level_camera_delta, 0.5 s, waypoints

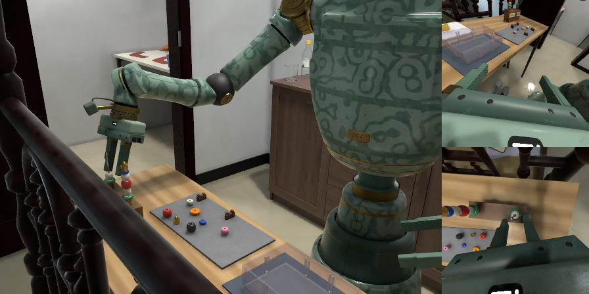R -256 385 849, -21 94 -28, -81 0 58, 31. L 335 422 599, -84 37 39, 43 2 90, 110. Base. Camera 497, 0 36 93, 100 1 0

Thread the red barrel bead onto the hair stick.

R584520482500469500510 L500500500 B500500500
